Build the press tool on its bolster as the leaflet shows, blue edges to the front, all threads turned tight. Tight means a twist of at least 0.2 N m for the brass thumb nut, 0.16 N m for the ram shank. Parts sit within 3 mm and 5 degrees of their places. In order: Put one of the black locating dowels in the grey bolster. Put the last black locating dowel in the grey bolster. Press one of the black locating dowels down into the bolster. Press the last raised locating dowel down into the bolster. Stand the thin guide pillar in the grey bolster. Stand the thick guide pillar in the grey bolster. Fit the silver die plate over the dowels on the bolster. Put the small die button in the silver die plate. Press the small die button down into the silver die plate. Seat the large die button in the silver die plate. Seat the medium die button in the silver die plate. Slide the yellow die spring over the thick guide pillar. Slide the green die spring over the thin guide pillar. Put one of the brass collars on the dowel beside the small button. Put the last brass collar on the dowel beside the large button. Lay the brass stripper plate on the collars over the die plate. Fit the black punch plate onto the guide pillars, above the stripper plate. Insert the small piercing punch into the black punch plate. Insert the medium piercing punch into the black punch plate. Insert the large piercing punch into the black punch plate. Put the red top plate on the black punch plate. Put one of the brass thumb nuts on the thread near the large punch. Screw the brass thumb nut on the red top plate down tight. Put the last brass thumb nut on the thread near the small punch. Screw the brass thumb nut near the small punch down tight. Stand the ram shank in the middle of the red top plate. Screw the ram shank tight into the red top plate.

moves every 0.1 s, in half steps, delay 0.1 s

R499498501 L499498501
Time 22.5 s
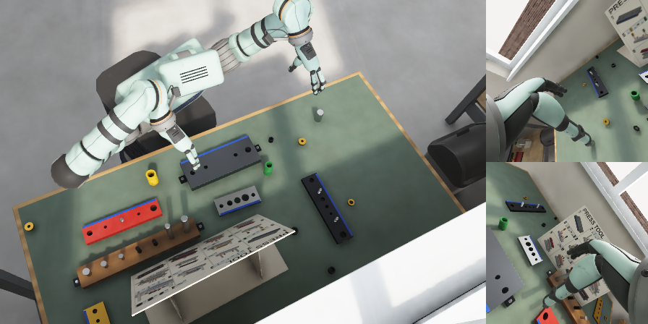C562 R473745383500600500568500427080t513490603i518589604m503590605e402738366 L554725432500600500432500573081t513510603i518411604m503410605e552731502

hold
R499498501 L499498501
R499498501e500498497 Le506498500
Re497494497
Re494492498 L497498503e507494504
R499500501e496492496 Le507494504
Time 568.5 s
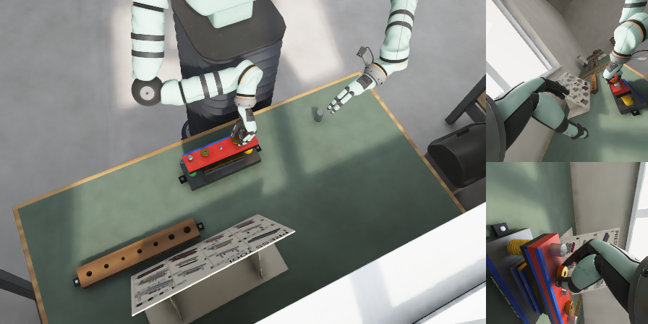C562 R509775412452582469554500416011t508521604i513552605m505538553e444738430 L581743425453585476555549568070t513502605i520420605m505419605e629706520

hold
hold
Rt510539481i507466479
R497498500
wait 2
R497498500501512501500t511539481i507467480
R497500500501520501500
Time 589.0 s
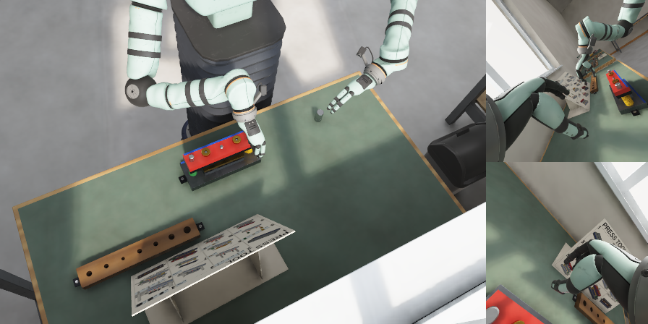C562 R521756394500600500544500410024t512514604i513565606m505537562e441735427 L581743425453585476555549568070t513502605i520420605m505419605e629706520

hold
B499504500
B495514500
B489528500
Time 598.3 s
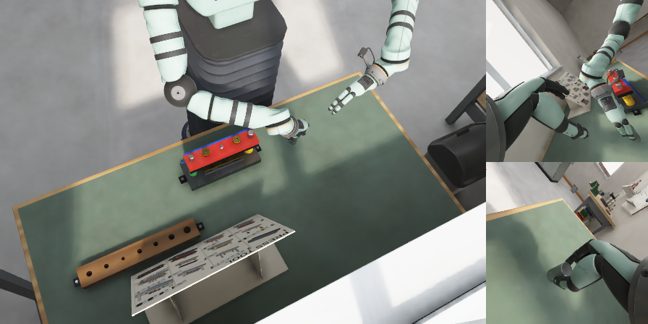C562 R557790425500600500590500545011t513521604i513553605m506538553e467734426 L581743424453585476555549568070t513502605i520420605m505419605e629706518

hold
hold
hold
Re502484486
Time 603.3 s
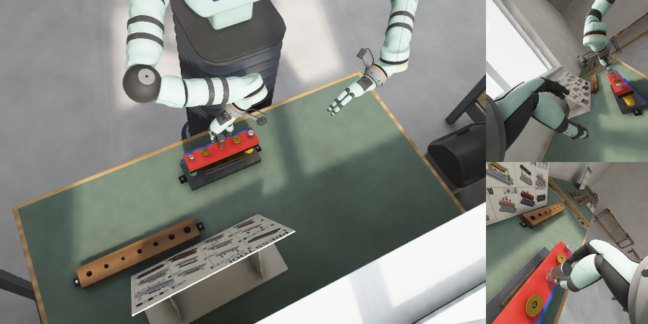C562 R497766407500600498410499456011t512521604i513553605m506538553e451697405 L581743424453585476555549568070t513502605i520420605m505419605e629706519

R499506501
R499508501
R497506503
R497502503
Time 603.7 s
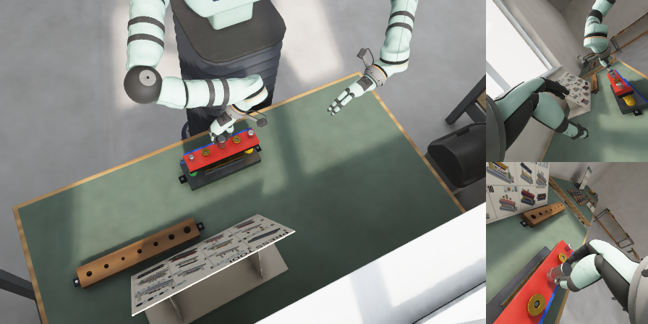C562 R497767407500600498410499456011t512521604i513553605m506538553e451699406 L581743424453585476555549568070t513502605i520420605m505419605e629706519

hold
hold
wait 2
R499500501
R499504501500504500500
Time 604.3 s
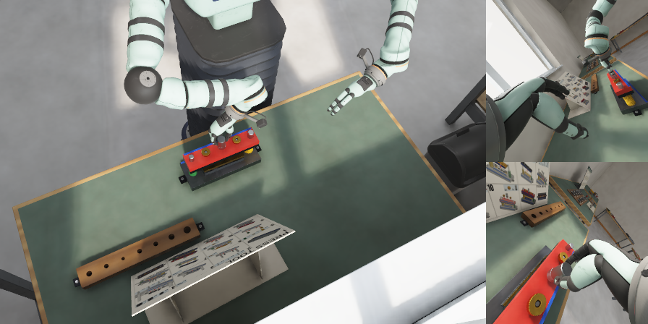C562 R497768407500600498410499456011t512521604i513553605m506538553e451700406 L581743424453585476555549568070t513502605i520420605m505419605e629706519

R499502501500526500500
R497498503500554500500
R499500504500580500500
R500500503500596500500
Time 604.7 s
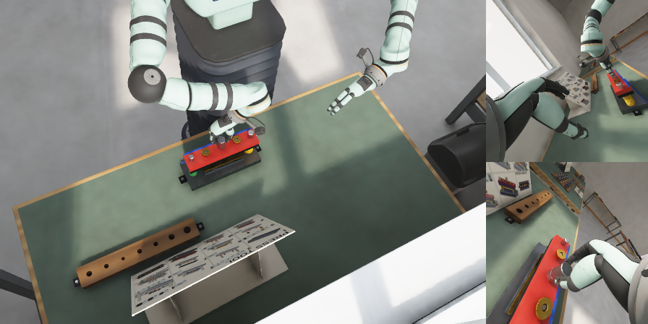C562 R497769407500600498401499484011t512521604i513553605m506538553e453698405 L581743424453585476555549568070t513502605i520420605m505419605e629706519

R500498503500602500500
R500498503500604500500e493500499
R500498503500604500500
R500498503500604500500
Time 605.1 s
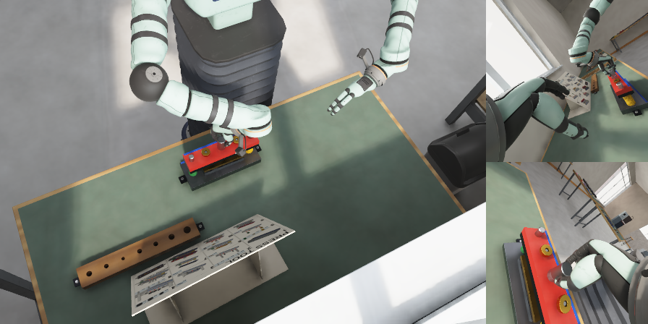C562 R497769407498600499413499550011t512522604i513553605m506538553e455695405 L581743424453585476555549568070t513502605i520420605m505419605e629706519

R503498503500604500500
R501498501500604500500
R501498501499604499500
R501500501499602499500
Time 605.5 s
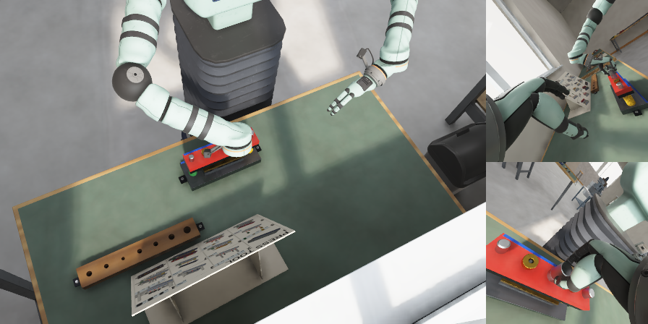C562 R498769407497600501487499599011t512522604i513553605m506538553e445696405 L581743424453585476555549568070t513502605i520420605m505419605e629706519

R500498500500602500500
R501498499500602500500e422492522
R501498499499604499500
R499498499499604499500e429476526
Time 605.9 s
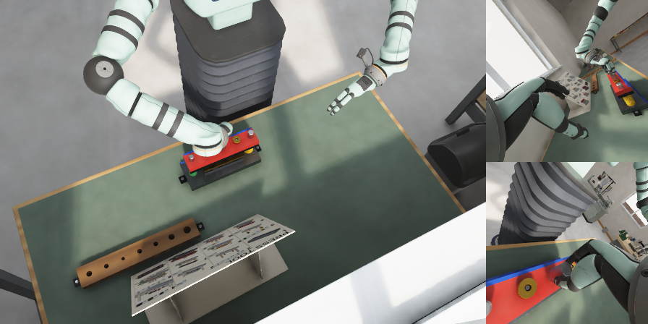C562 R498769407497600502562500579011t512522604i513553605m506538553e428695409 L580743424453585476555549568070t513502605i520420605m505419605e629706519

R499500499499604499500
R498500496497600500500e465454512
R497500497499584499500
R499500501500568497500
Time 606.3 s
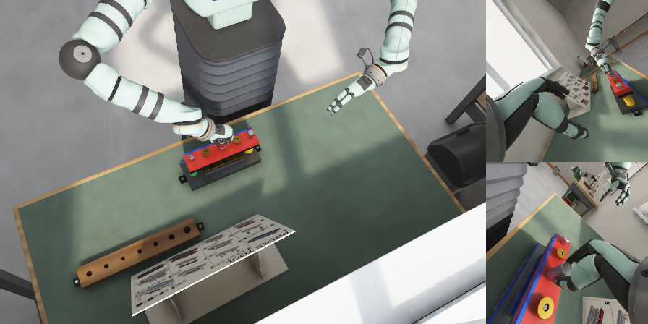C562 R498769406499600502599501513011t512522604i513553605m506538553e416688413 L581743424453585476555549568070t513502605i520420605m505419605e629706519

R499498501501560499500e470534522
R497500503500572500500e456578538
R496500502499592501500
R496498499497604500500
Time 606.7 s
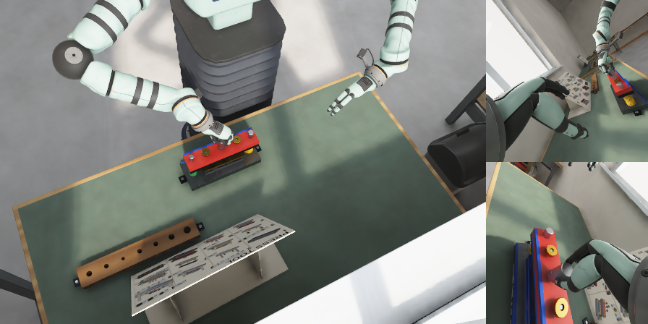C562 R498769406501600504591501460011t511522604i513553605m506538553e409693418 L581743423453585477555549568070t513502605i520420605m505419605e629706518

R496498499496606502500
R497498500496606502500
R497498500499606501500
R497498500499578501500
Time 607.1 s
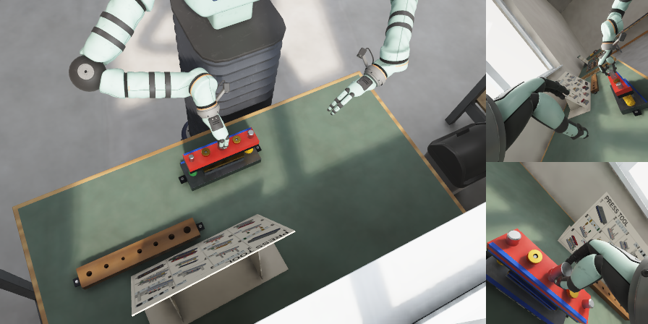C562 R497769406503600502534501406011t511521604i513553605m506538553e412711422 L581743424453585476555549568070t513502605i520420605m505419605e629706519

R499498501497532503500
R499498501497506503500
Rt504516496
hold
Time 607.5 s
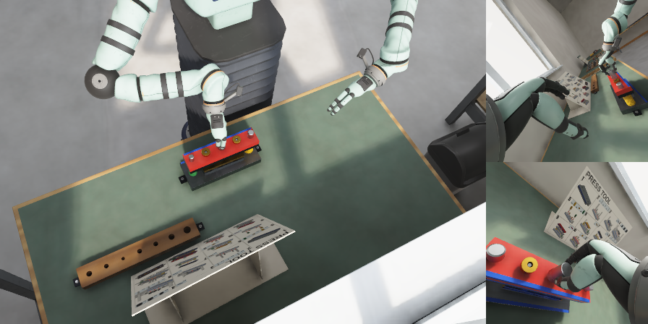C562 R497769406502600500510500401011t511521604i513553605m506538553e419720423 L581743424453585476555549568070t513502605i520420605m505419605e629706518

hold
hold
hold
R499498501500496503500t502512497i502489496
R499498501502492504500t501504499i501497499
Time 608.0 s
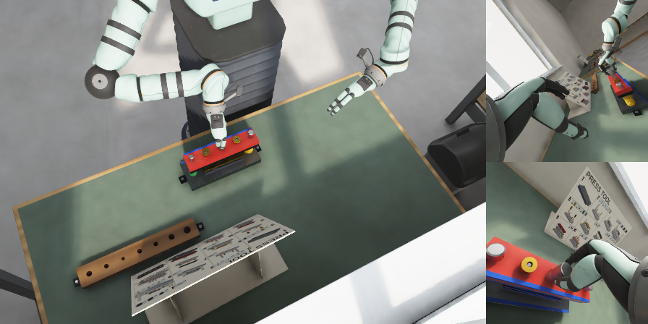C562 R497769406502600500510500401011t512521604i513552605m506538553e419720423 L581743424453585476555549568070t513502605i520420605m505419605e629706518

R499498501500484503500t500499500i500501500
R499498501499472501500t500499500i500501500
R500498503500454500500t499498500i499502500
R500498503501434499500t500498500i500502500
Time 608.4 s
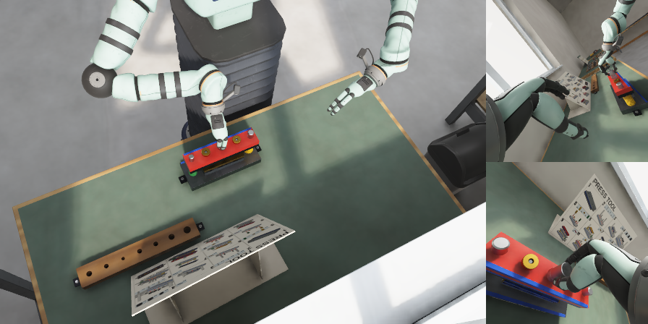C562 R497769406499600500523500403014t513519604i513554605m506538553e417718422 L581743424453585476555549568070t513502605i520420605m505419605e629706519

R500498503501416499500t500495500i500507500m500500502e457428494
R499498504501402499500t500497500m500498503
R499496504503398500500t500499500m500498506
R500496503501400499500t500501500m500499506
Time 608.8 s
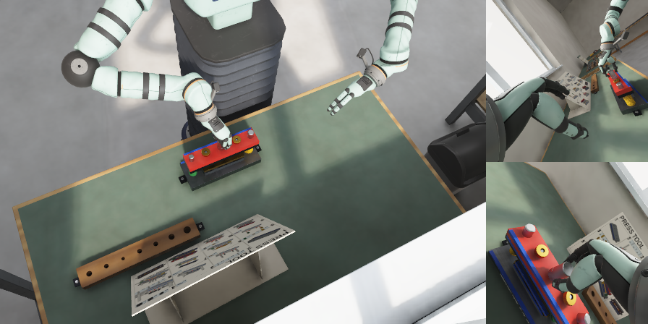C562 R497770406499600500568501427019t512516604i513559605m506538554e409704421 L581743424453585476555549568070t513502605i520420605m505419605e629706519

R500496503503412497500m500500505e528418466
R500494500501424499500t500501500m500501503
R500494497500430500500e535464475
R500494500500422500500m500500501
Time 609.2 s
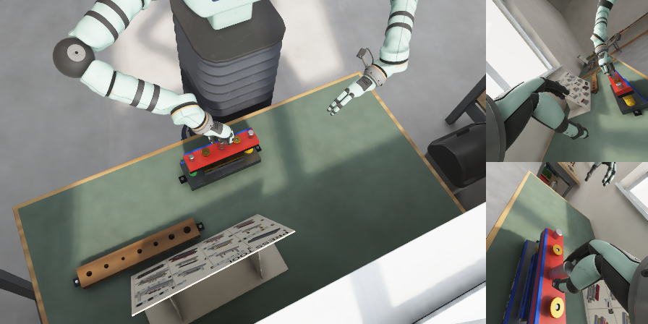C562 R497770407499600500600501496020t512516604i513562605m506536561e413687415 L581743424453585476555549568070t513502605i520420605m505419605e629706519

R500494506501406499500
R500496506503398497500
R500496506503396497500
R502496504500396500500
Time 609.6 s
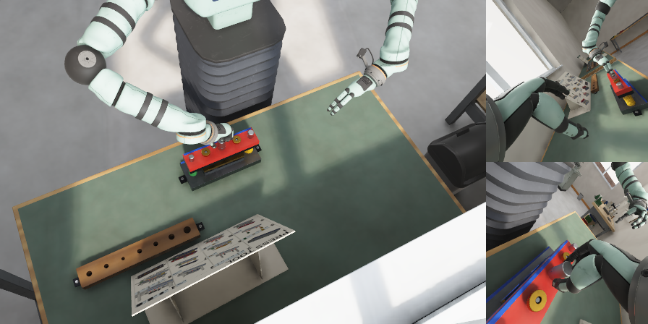C562 R497769406500600500580500560020t513517604i513562605m506536562e420692412 L580743424453585476555549568070t513502605i520420605m505419605e629706519

R500496503499396501500e582510474
R499496504500396503500
R499496504499396501500
R497498503499396501500
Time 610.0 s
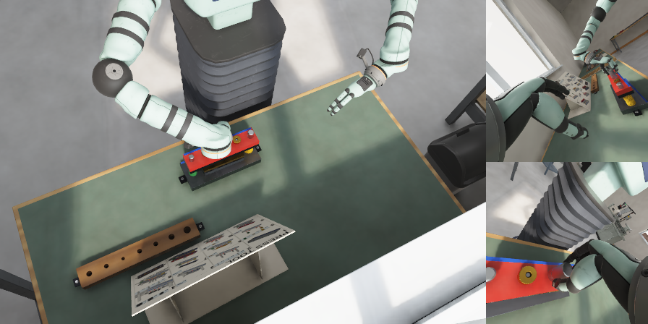C562 R497769407500600501513499599020t513517604i513562605m506536562e436695407 L581743424453585476555549568070t513502605i520420605m505419605e629706519

R497498500499396501500
R497498500499396501500e561494495
R497496500497396500500
R497496500497396500500
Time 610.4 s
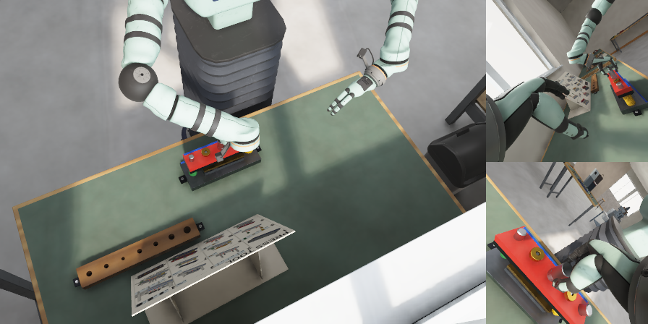C562 R497769407501600501438499578020t513517604i513562605m506536562e450696405 L581743424453585476555549568070t513502605i520420605m505419605e629706519

R497498500499396501500
R497498500499396501500
R497496500499400499500
R499496501499434499500
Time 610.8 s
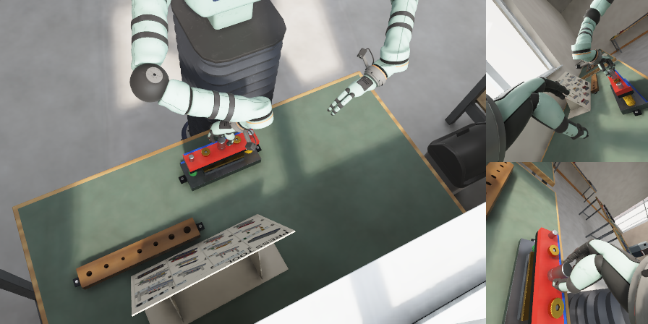C562 R497769406500600501400500509020t513517604i513562605m506536562e455696405 L581743424453585476555549568070t513502605i520420605m505419605e629706519

R499498501499476501500
hold
hold
Rt500501500i500498500
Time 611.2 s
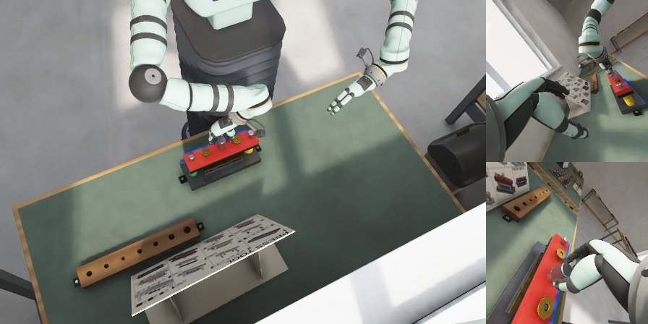C562 R497769406499600500402499479020t513517604i513562605m506536562e454697405 L581743424453585476555549568070t513502605i520420605m505419605e629706519

Rt500505500i500495500
Ri500495500
Rt500504500i500495500
Rt500504500i500495500
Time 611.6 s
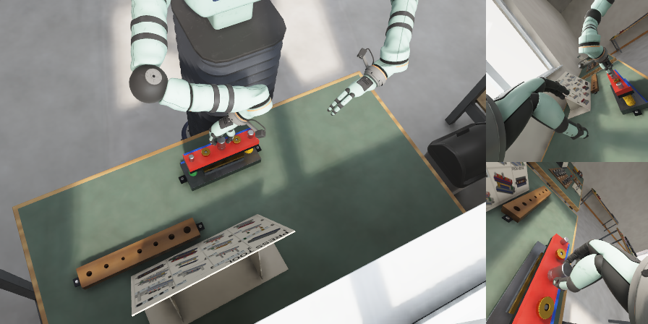C562 R497769406499600500402499479014t513520604i513558605m506536562e454697405 L581743424453585476555549568070t513502605i520420605m505419605e629706519

Rt500499500i500495500
Rt500501499i500498499
Rt500508498i501492497m500500499
Rt501515496i502487495m500500497
Rt501517496i502485495
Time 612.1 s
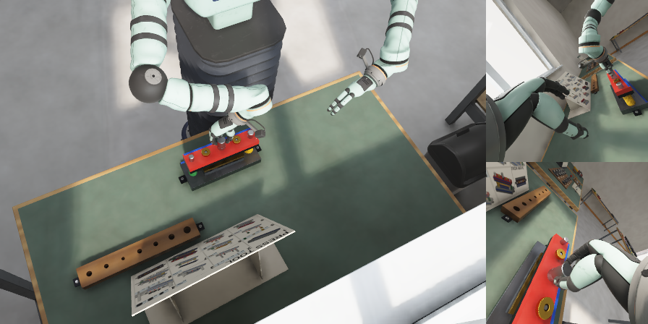C562 R497769406499600500402499480011t513521604i513554605m506536562e454697405 L581743424453585476555549568070t513502605i520420605m505419605e629706519

R499496501499502499500m500500497
R499496501499522499500m500500497
R497498503500548500500
R497498503500574500500m500500497
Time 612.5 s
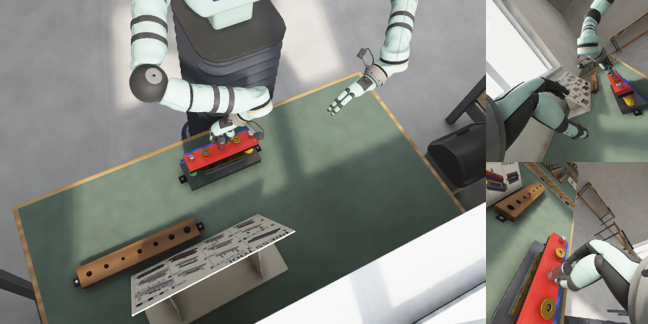C562 R497769406500600500400500492010t512523604i513554605m506536558e454697405 L581743424453585476555549568070t513502605i520420605m505419605e629706519

R497498503500596500500
R497498503500606500500
R497498503500608500500m500500498
R499498504500606500500
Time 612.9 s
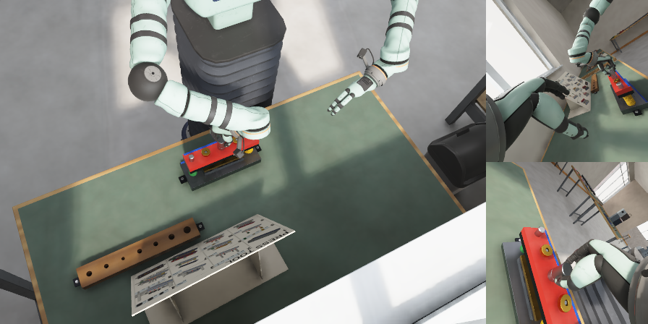C562 R497769407499600500421500561010t512523604i513554605m506536555e454694405 L581743424453585476555549568070t513502605i520420605m505419605e629706519

R499498504500606500500
R500498503501606499500t502515495m500501499
R500498503499606499500
R500498503499606499500
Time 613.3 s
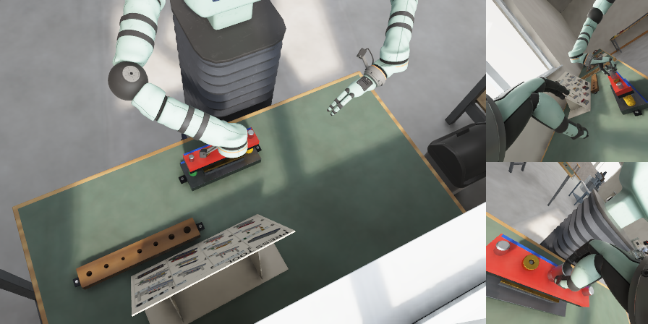C562 R497769407499600500492500600010t512523604i513554605m506537553e443695405 L581743424453585476555549568070t513502605i520420605m505419605e629706519

R501498501500606500500
R501498501500606500500e424488523
R500498500499606499500
R500498500499606499500
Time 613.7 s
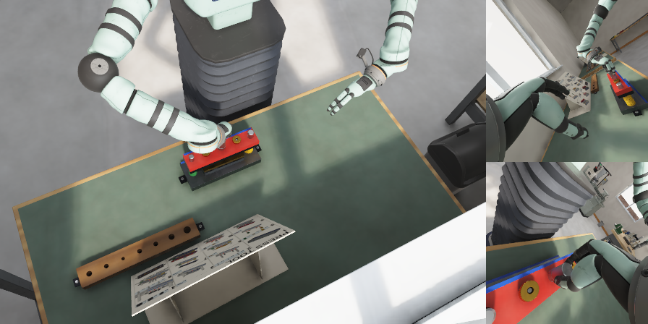C562 R497769407499600500568501573010t512523604i513554605m506537553e425694410 L580743424453585476555549568070t513502605i520420605m505419605e629706519

R499500499497606500500e456458517
R500498497499592499500e483446504
R500498500500572497500
R500498503501560499500e477512514
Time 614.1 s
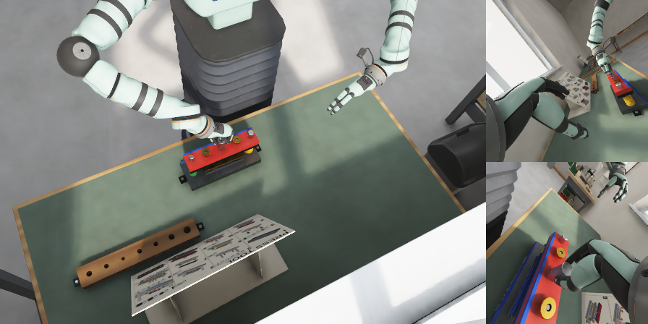C562 R497769406499600500600501508010t513523604i513555605m506537553e416685413 L581743424453585476555549568070t513502605i520420605m505419605e629706519

R502498504500566500500e458568532
R499500501499588501500e463594539
R497498500497604500500
R499496499497610500500
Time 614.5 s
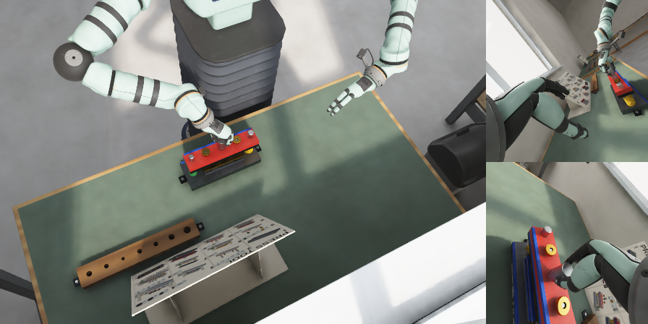C562 R498769407499600502587502452010t511523604i513554605m506537553e409695419 L580743423453585477555549568070t513502605i520420605m505419605e629706519

R499498499497610500500
R499498499497610500500
R499496499497592503500
R499496499497548503500
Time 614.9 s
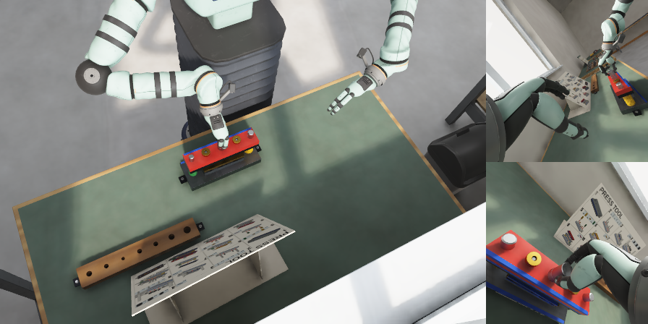C562 R497769406501600501524501403010t512522604i513554605m506537553e415714422 L581743424453585476555549568070t513502605i520420605m505419605e629706518

hold
Rt503516496
hold
hold
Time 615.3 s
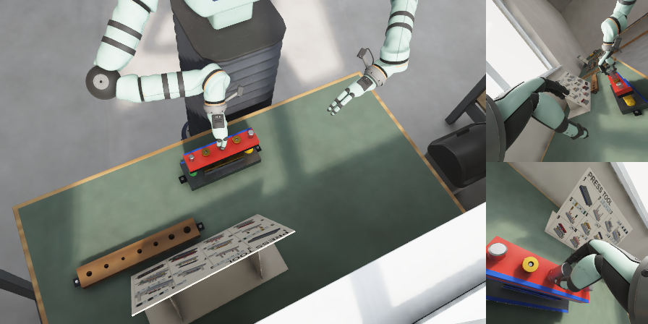C562 R497769406500600500511500401011t512522604i513553605m506537553e420720422 L581743424453585476555549568070t513502605i520420605m505419605e629706518

hold
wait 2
R499498501500498500500t502510498i501492498
R499498501500494500500t500502500i500499500
R499498501500484500500t500499500i500501500
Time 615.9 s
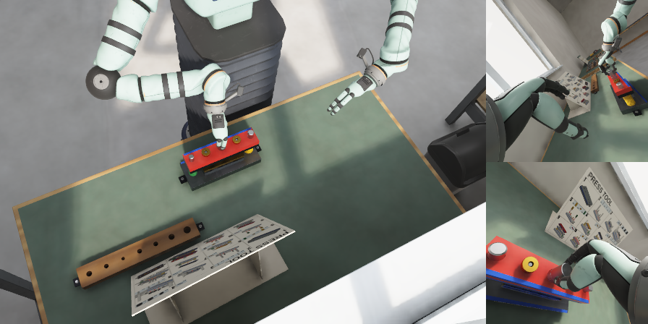C562 R497769406500600500512500401011t512521604i513553605m506537553e420720422 L581743424453585476555549568070t513502605i520420605m505419605e629706518

R499498501500474500500t500499500i500501500
R499498501500454500500t500498500i500502500
R499498501500434500500t500498500i500502500e460442494
R499498504500416500500t500496500i500504500
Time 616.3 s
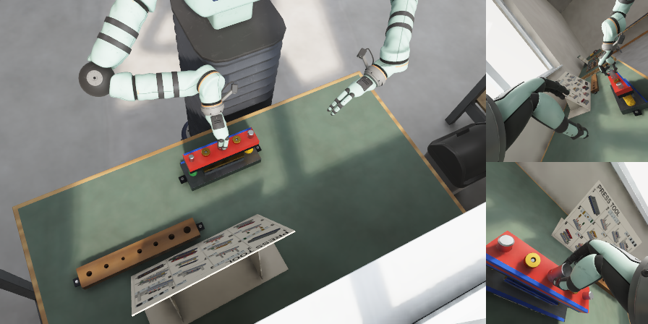C562 R498769406500600500533500406015t512519605i513555605m506537553e415715422 L581743424453585476555549568070t513502605i520420605m505419605e629706518

R499496504503402500500t500498500m500500501
R500496503503396500500i500503500m500499505
R500496503501398499500i500502500m500499506
R500496503503410497500t500501500i500502500m499499506e528416466
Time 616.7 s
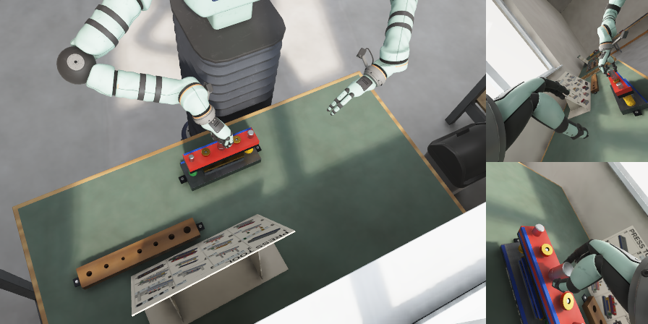C562 R497770407498600501587502450019t512516605i513559605m506537555e409699420 L580743424453585476555549568070t513502605i520420605m505419605e629706519

R500494500503426497500m499500505
R500494497499432499500
R500496500500422500500e518524492
R500496503501404499500
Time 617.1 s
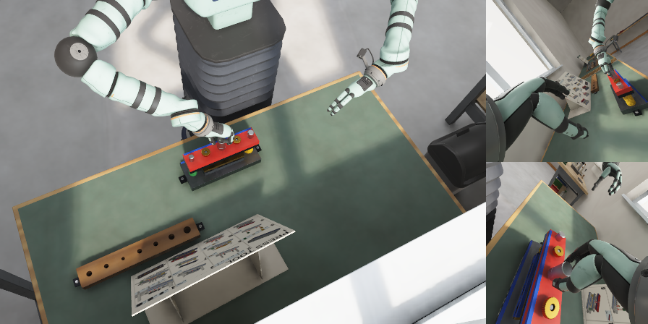C562 R497769406499600500600501509019t512517605i513561605m505536561e415686414 L581743424453585477555549568070t513502605i520420605m505419605e629706518

R499496507503396497500
R500496506501396499500
R500496503500396500500
R500496503500396500500e583508472
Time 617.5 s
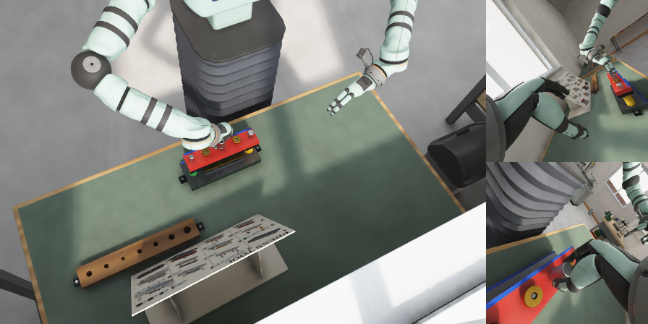C562 R497769407500600500566500575019t512517605i513562605m505536562e423695411 L580743424453585476555549568070t513502605i520420605m505419605e629706519

R500496503499396501500
R499496504499396501500
R497498503499396501500
R497498500497396503500
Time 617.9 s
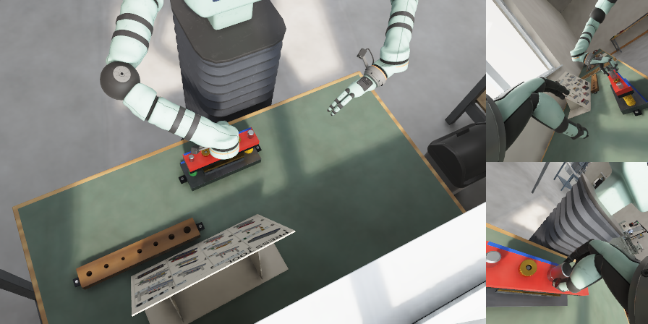C562 R497769407501600501492499600019t512517605i513562605m505536562e439697406 L581743424453585477555549568070t513502605i520420605m505419605e629706519

R497498500497396503500
R496498499497396500500e552488495
R497496500497396500500
R497496500499396501500
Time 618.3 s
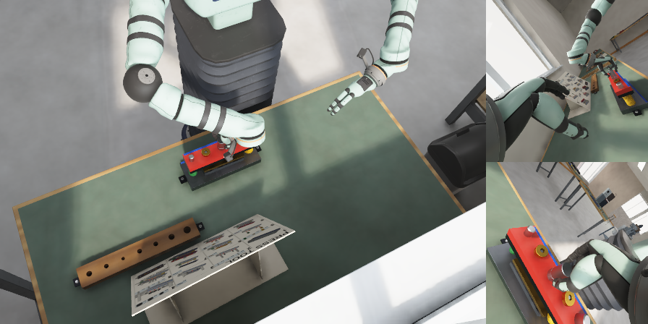C562 R497769407501600501423500564019t512517605i513562605m505536562e452696405 L581743424453585476555549568070t513502605i520420605m505419605e629706519

R497498500499398501500
R497498500499402499500
R497498500499438499500
R497498500
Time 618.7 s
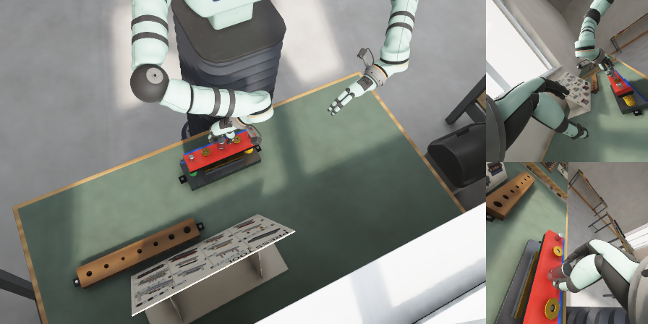C562 R497769407500600501400500490019t512517605i513562605m505536562e454697405 L581743424453585476555549568070t513502605i520420605m505419605e629706519

R499498499500498500500
hold
hold
Rt500503500i500499500
